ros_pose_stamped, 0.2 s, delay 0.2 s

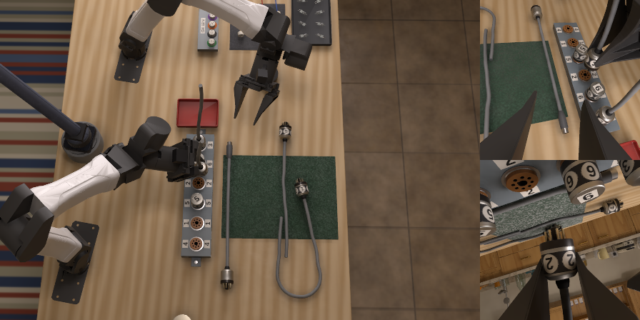R 323 -42 908, 81 22 -55, -18 97 13, 30. L 413 79 978, -15 -82 -55, -98 18 0, 45. Camera 523 -541 2390, -7 34 -94, 98 19 0
right_pose: {position: {x: 0.3234, y: -0.0420, z: 0.9083}, orientation: {x: -0.051, y: 0.877, z: 0.100, w: 0.466}}
right_gripper: {position: 0.0300}
left_pose: {position: {x: 0.4129, y: 0.0789, z: 0.9782}, orientation: {x: 0.565, y: -0.675, z: 0.303, w: 0.365}}
left_gripper: {position: 0.0454}

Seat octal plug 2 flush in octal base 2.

right_pose: {position: {x: 0.3148, y: -0.0533, z: 0.8737}, orientation: {x: -0.116, y: 0.874, z: 0.059, w: 0.468}}
right_gripper: {position: 0.0200}
left_pose: {position: {x: 0.4127, y: 0.0789, z: 0.9779}, orientation: {x: 0.565, y: -0.675, z: 0.302, w: 0.365}}
left_gripper: {position: 0.0453}
